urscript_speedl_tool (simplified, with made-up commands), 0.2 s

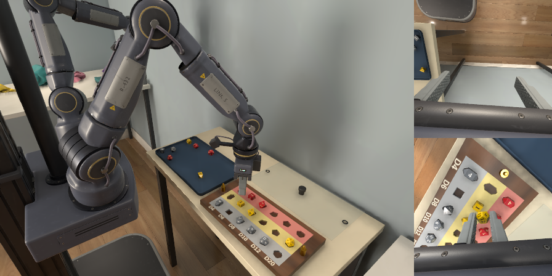R 96 506 584, 0 100 0, 21 0 98, 22. L -313 324 1129, 0 100 0, -53 0 85, 110. Base. Camera 1363, -1 49 87, 100 2 0

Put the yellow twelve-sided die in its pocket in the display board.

right: speedl(in_tool([-0.173, -0.166, 0.003, -0.01, 0.02, 0.11]), a=5)
right: rq_move(255)
left: speedl(in_tool([0.000, 0.000, 0.000, 0.00, 0.00, 0.00]), a=5)
left: rq_move(0)
set_base([0.000, 0.000, 0.00])
